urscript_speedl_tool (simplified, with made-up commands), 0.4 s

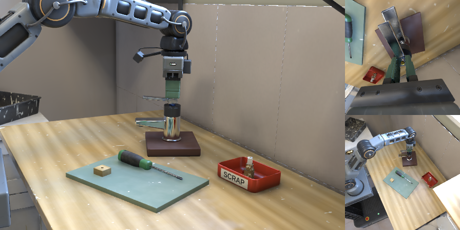R 7 236 1167, 0 100 0, 5 0 100, 16. Camera 1244, 1 25 97, 100 -2 0

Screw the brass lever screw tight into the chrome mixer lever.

speedl(in_tool([0.000, 0.000, 0.001, 0.00, 0.01, -0.81]), a=5)
rq_move(254)
